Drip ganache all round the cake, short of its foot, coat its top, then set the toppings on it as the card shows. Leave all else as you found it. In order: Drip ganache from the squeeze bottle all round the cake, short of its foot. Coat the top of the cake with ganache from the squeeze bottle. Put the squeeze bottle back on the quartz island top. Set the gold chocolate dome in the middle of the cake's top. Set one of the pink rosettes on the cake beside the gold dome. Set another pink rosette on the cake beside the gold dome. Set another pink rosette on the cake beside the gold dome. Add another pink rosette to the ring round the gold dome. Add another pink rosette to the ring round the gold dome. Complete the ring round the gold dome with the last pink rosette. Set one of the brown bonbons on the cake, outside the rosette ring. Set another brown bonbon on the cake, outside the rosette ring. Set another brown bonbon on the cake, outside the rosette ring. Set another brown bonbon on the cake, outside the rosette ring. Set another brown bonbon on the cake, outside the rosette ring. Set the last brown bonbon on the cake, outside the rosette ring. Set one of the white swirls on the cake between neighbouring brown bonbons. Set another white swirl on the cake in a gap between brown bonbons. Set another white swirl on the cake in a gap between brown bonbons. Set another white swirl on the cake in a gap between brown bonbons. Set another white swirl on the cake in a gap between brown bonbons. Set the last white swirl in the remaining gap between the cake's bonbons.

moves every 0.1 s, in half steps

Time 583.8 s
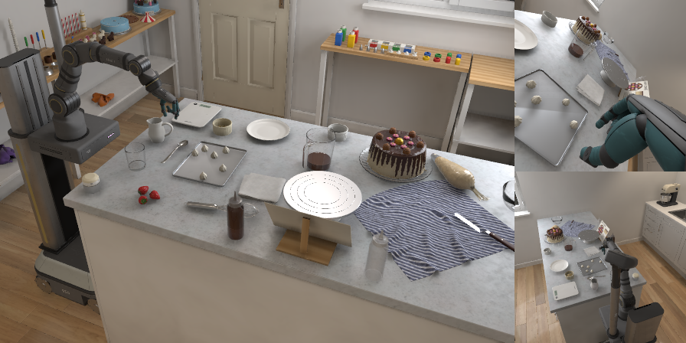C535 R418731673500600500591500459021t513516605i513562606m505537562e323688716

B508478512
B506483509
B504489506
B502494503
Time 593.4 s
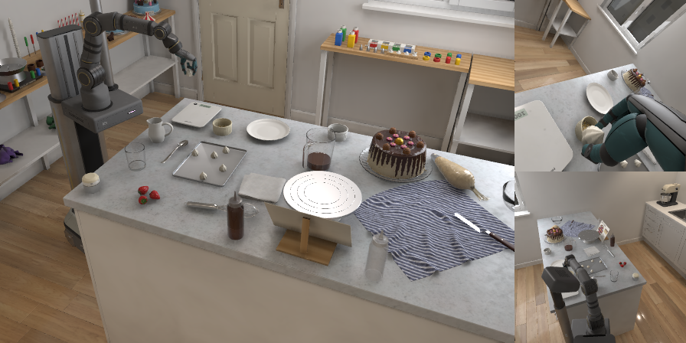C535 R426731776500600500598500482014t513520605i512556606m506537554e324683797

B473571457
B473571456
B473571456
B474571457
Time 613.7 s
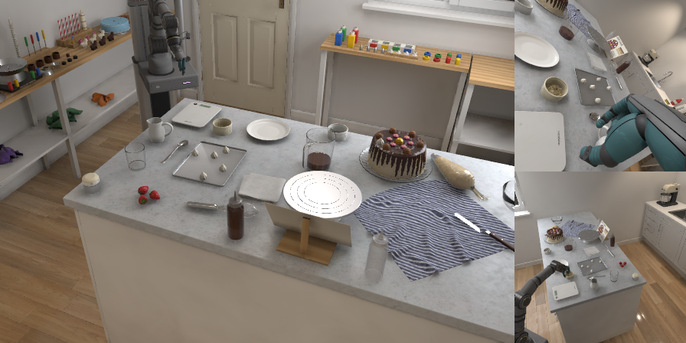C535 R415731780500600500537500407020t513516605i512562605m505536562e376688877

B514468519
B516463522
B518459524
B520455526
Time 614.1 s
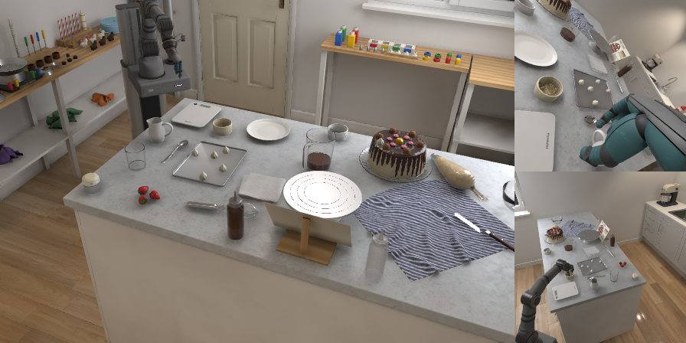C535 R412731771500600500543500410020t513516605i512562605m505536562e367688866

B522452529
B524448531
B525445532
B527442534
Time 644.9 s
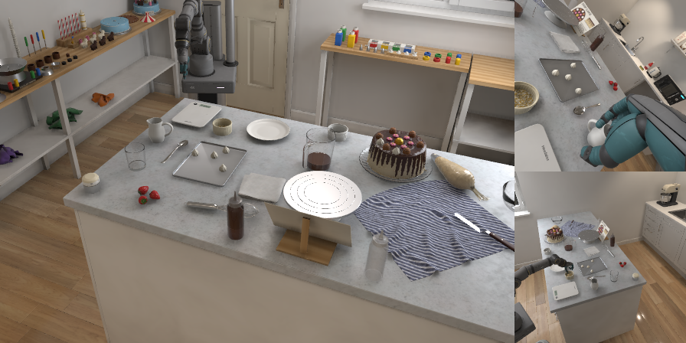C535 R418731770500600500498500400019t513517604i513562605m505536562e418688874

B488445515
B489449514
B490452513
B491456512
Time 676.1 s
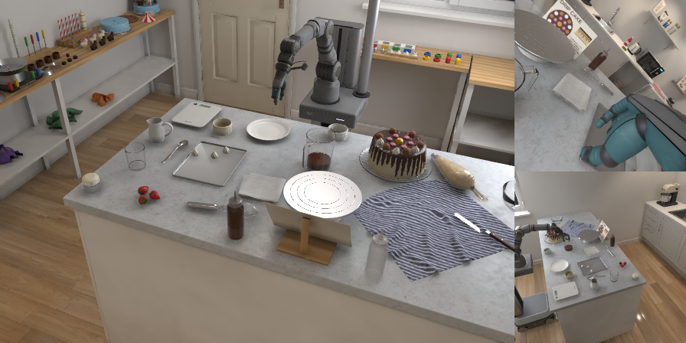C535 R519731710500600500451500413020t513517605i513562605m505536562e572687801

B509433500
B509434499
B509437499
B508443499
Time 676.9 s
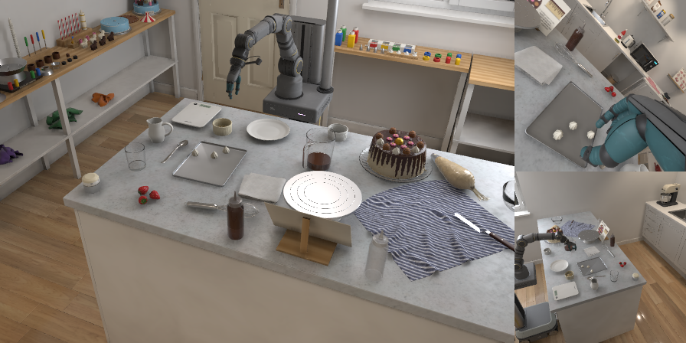C535 R475731722500600500451500413020t513517605i513562605m505536562e527687813

B501491500
hold
hold
hold
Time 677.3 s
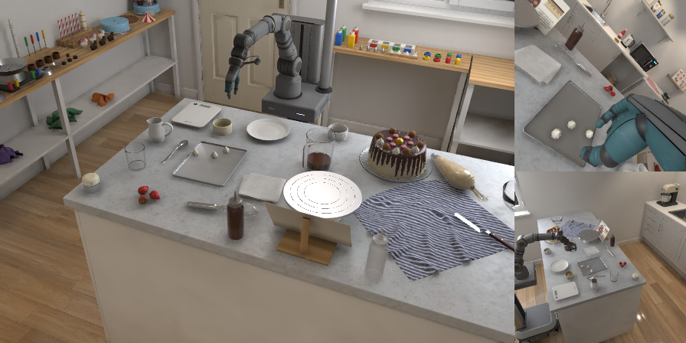C535 R475731722500600500451500413020t513517605i513562605m505536562e525687814

hold
R491516484t500499500i500501500
R484534470
R476564451
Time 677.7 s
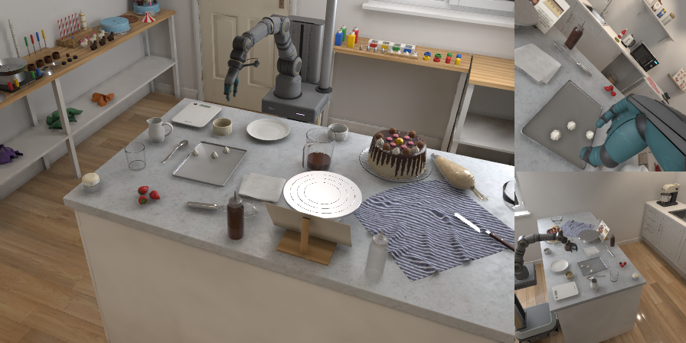C535 R474734719500600500451500413021t513516605i513563605m505536562e524688812

R471586441
R471606439500498500500
R472618442
R476626451
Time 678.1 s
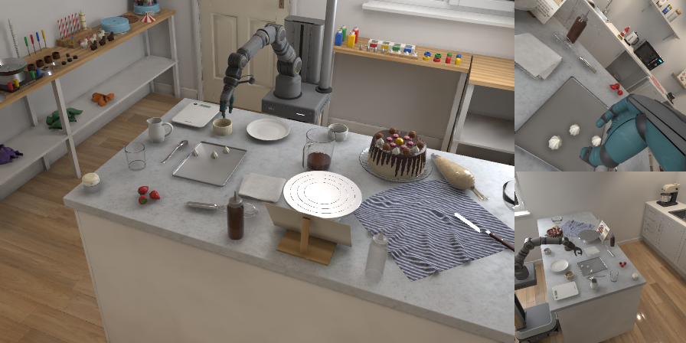C535 R469750710500600501451501413021t512516605i513563605m505536562e519695803

R479630459
R484630470
R488626479498498501500
R492608488
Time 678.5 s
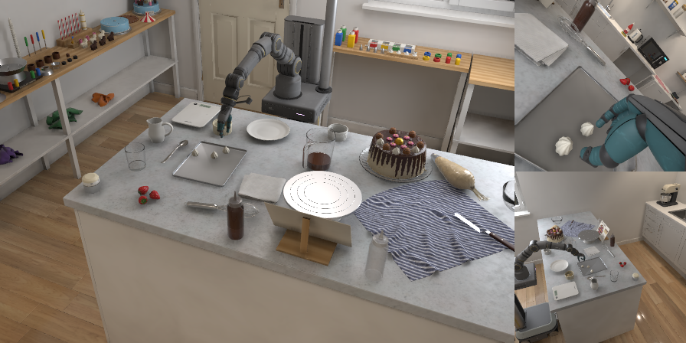C535 R467771705500600500452500412021t512516605i513563605m505536562e515703796

R496586495
R499554498
R500528500
hold
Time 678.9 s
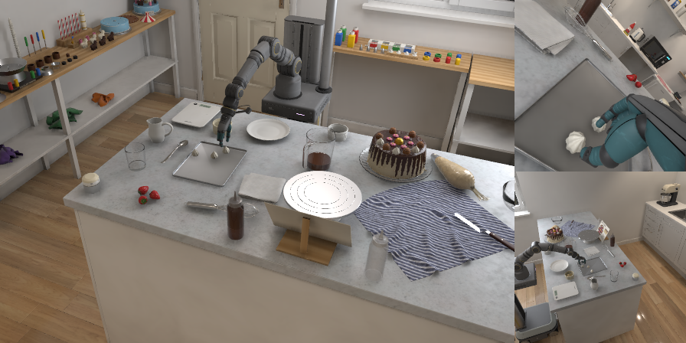C535 R467779705500600500452500412021t512516605i513563605m505536562e513706794

hold
hold
hold
R504524498
R507546497
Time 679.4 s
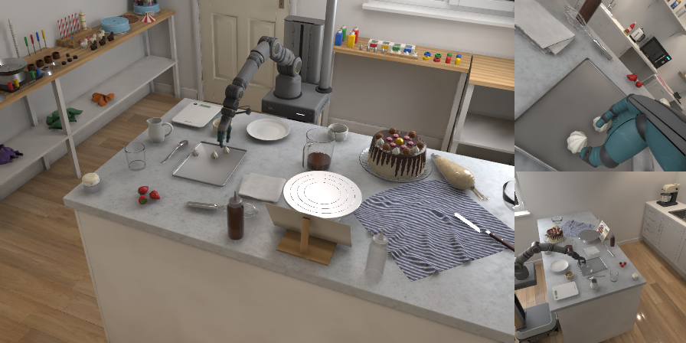C535 R467781705500600500452500412021t512516605i513563605m505536562e513707793

R507556497
R504548498
hold
R500514500
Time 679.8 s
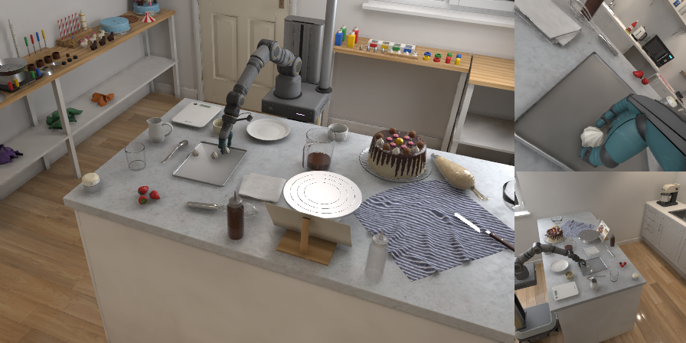C535 R468788704500600500452500412021t512516605i513563605m505536562e513709791

hold
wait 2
Rt500503500i500497500
Rt500506500i500495500
hold
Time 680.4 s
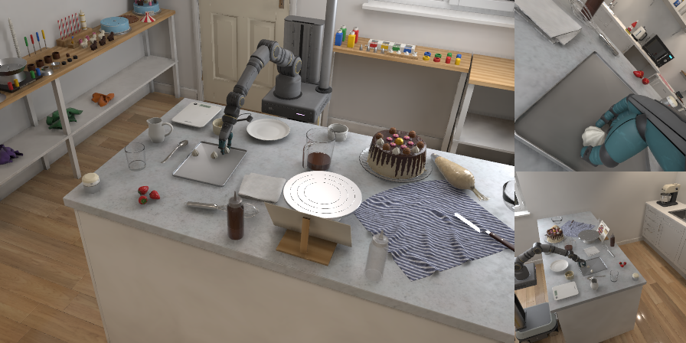C535 R468789704500600500452500412018t513518605i513561605m505536562e513710791

Rt500505500i500495500
Rt500502500i500495500
Rt500503499i500496499
Rt501507498i501493498m500500498
Ri501494498m500500497
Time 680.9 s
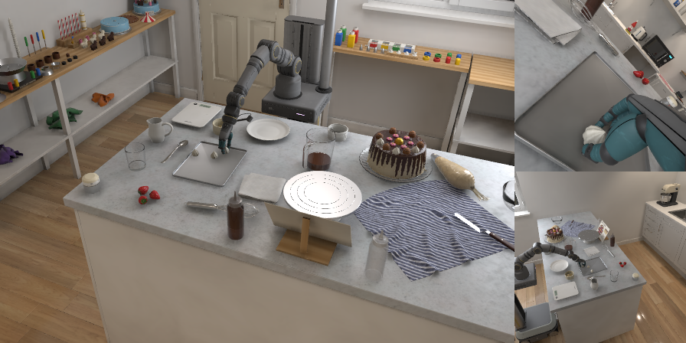C535 R468788704500600500452500412014t513521605i513558605m505536562e513710791

Rt501509498i501493498
Rm500500497
Rt500508499m500500497
hold
hold
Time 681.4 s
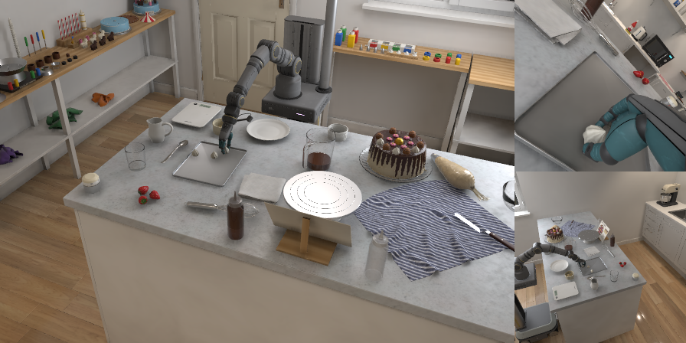C535 R468789704500600500452500412013t513522605i513558605m505536557e513710791

Rm500500497
hold
R499496503
R499476503
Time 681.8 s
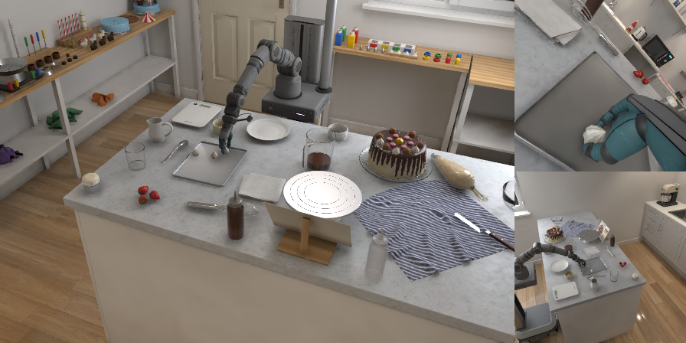C535 R468788704500600500452500412013t512522605i513558605m506536555e513710791

R501450502
R507416501500498500500
R519392503500496500500
R540378506500490500500
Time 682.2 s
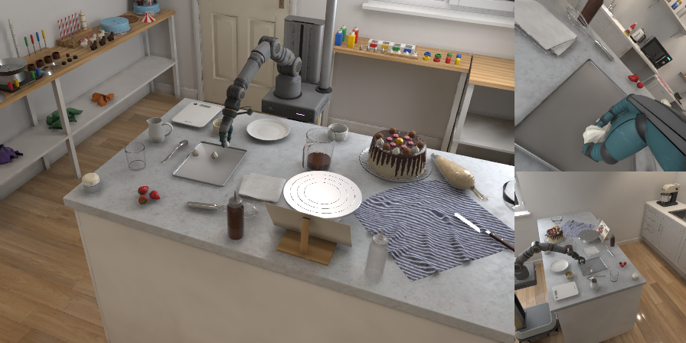C535 R469778704500600500453500412013t512522605i513558605m506536555e514705794

R563378509502486499500
R584386513502480499500
R601398514502476499500
R612408516500472500500
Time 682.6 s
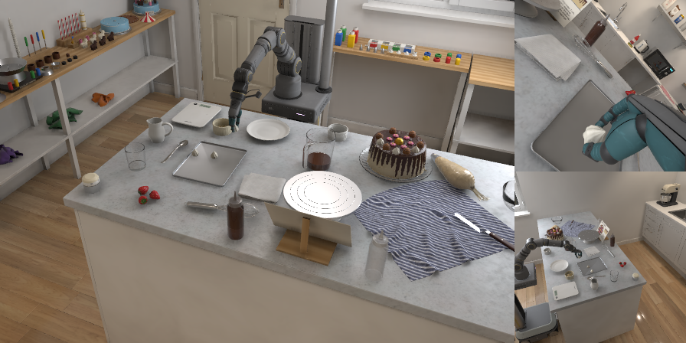C535 R480760706500600500461500408013t512522605i513558605m506536555e520696800

R619418517500470500500
R626426518499468498500
R631434518501466497500
R632440520502466499500
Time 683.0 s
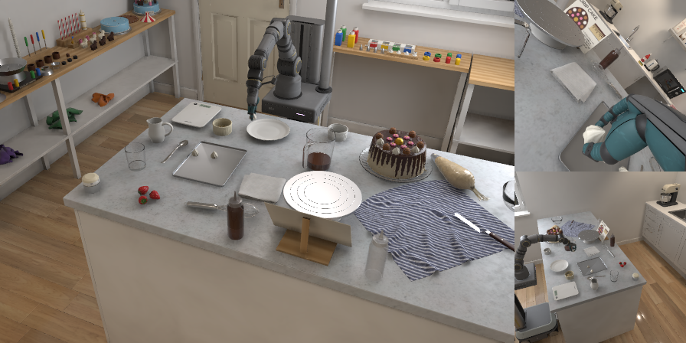C535 R499748708500600500477500403013t512522605i513558605m506536555e527689808

R633444519502466499500
R636448520500466500500
R638452520500468500500
R638456520500470500500
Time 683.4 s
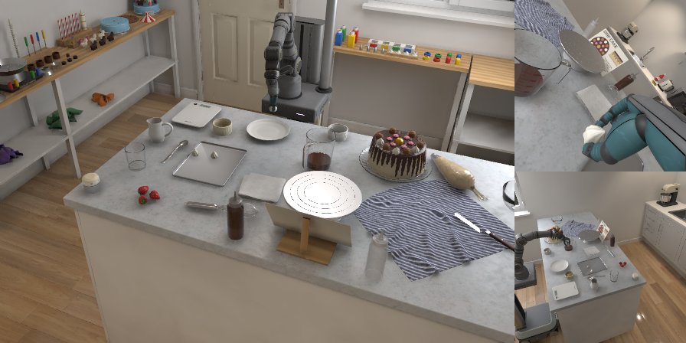C535 R521740711500600500495500400013t512522605i513558605m506536555e532685815

R638460520502472499500
R636462520501474497500
R632466520501476497500
R613472518499482498500
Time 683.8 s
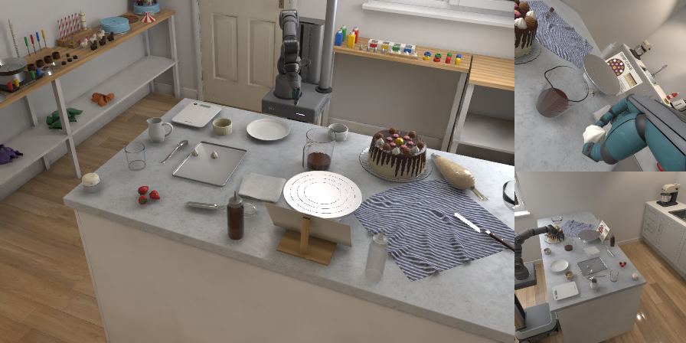C535 R542734715500600500510500400013t512522605i513558605m506536555e537684819

R589478513500488500500
R556488508500492500500
hold
hold
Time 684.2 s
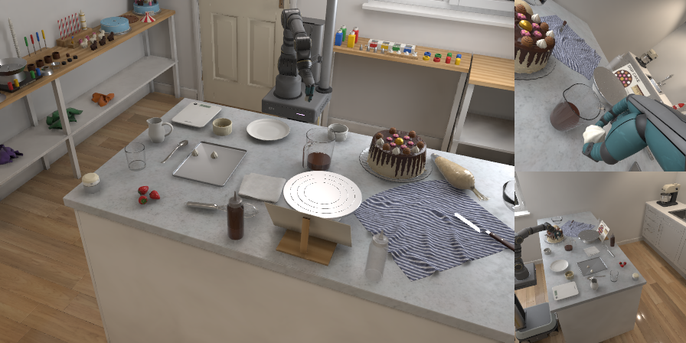C535 R554731716500600500515500401013t512522605i513558605m506536555e539683820

hold
R500498500
hold
hold
B499506500
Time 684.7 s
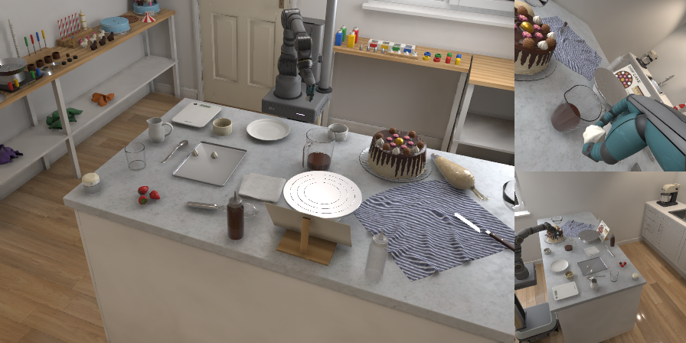C535 R554731716500600500516500401013t512522605i513558605m506536555e539683820

B498515500
B496527500
B495537500
B494547500
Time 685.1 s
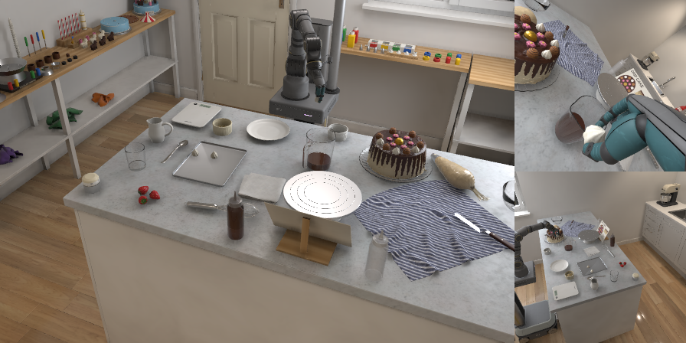C535 R566731713500600500516500401013t512522605i513558605m506536555e549683817

B493554500
B492560501
B491564501
B490567500
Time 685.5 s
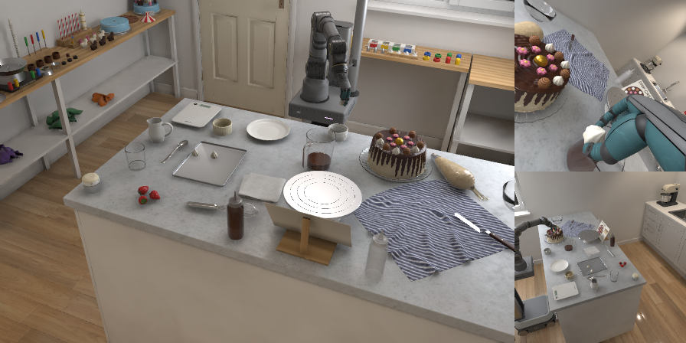C535 R592731706500600500516500401013t512522605i513558605m506536555e573683810

B490568500
B491566500
B492563500
B492558500
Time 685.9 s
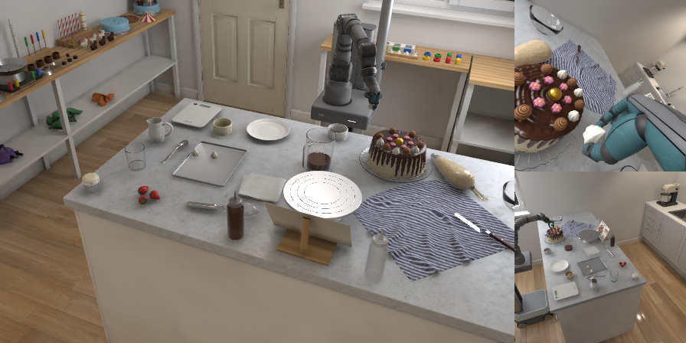C535 R619731699500600500516500401013t512522605i513558605m506536555e600683803

B493551501
B494542501
B496532500
B497522500
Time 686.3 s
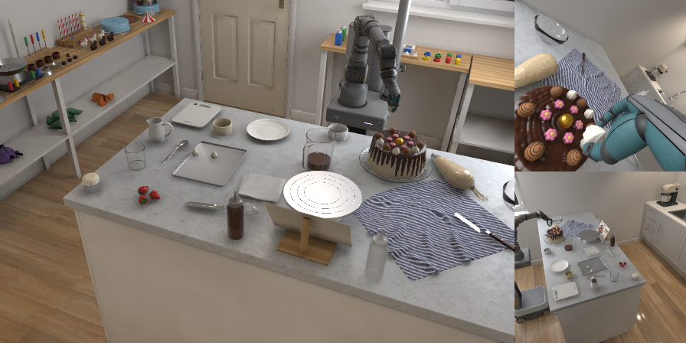C535 R636731695500600500516500401013t512522605i513558605m506536555e619683799

B499511500
hold
hold
hold
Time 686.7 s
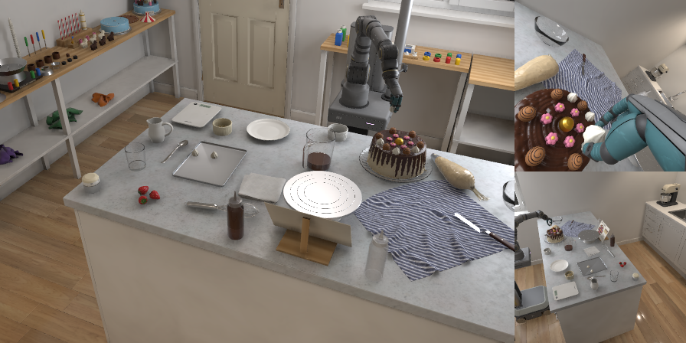C535 R637731694500600500516500401013t512522605i513558605m506536555e621683798

Rt502508498i501493499m500501500
hold
hold
R516504493500490500500
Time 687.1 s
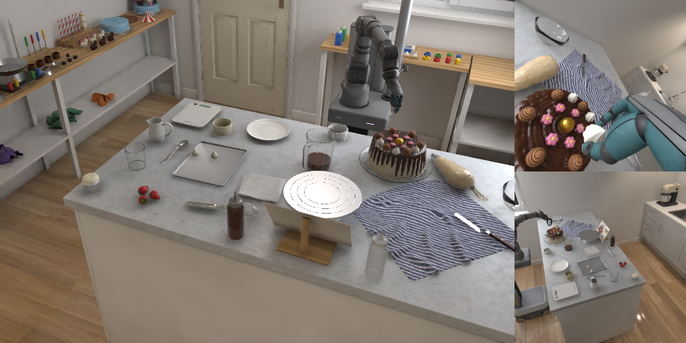C535 R637731694500600500516500401013t514522605i513559605m505537554e621683798

R536510486500478500500
R556518479500462500500
R568522476500450500500
R572528475499440498500
